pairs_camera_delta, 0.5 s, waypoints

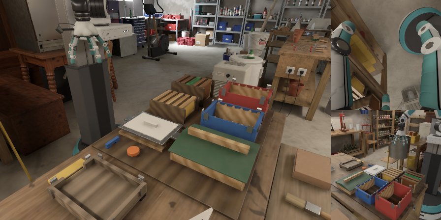R -346 -243 905, -1 88 47, 45 -41 79, 158, tips 0 -90 147, 85 -28 147, 53 73 147, -53 73 147, -85 -28 147. Base. Camera 467, 1 -88 -47

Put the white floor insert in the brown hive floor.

position x=+1 y=+2 z=-1 rotation rx=+0.2 ry=+0.0 rz=+0.0 | base forward=+56 left=-71 turn_left=-0.1
